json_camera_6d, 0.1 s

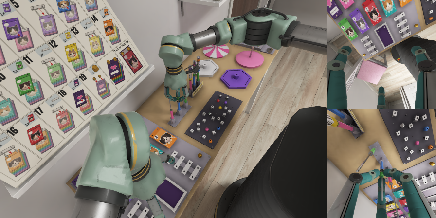R 61 -51 758, 14 60 79, -12 80 -59, 11, tips 0 -13 147, 12 7 147, -11 7 147. L -29 188 424, 14 60 78, 59 -69 42, 142, tips 0 82 147, 71 -41 147, -71 -41 147. Camera 699, -14 -60 -79
{"right": {"position": [0.061, -0.051, 0.758], "rotation": [0.982, 0.014, -0.187, -0.123, 0.798, -0.590], "gripper": 0.011, "thumb": [0.000, -0.013, 0.147], "index": [0.012, 0.007, 0.147], "middle": [-0.011, 0.007, 0.147]}, "left": {"position": [-0.029, 0.188, 0.424], "rotation": [-0.792, -0.407, 0.454, 0.594, -0.685, 0.422], "gripper": 0.142, "thumb": [0.000, 0.082, 0.147], "index": [0.071, -0.041, 0.147], "middle": [-0.071, -0.041, 0.147]}}

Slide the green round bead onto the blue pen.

{"right": {"position": [0.062, -0.044, 0.767], "rotation": [0.983, 0.015, -0.185, -0.123, 0.799, -0.589], "gripper": 0.000, "thumb": [0.000, -0.009, 0.145], "index": [0.007, 0.003, 0.144], "middle": [-0.007, 0.004, 0.144]}, "left": {"position": [-0.029, 0.188, 0.424], "rotation": [-0.792, -0.407, 0.454, 0.594, -0.685, 0.422], "gripper": 0.142, "thumb": [0.000, 0.082, 0.147], "index": [0.071, -0.041, 0.147], "middle": [-0.071, -0.041, 0.147]}}
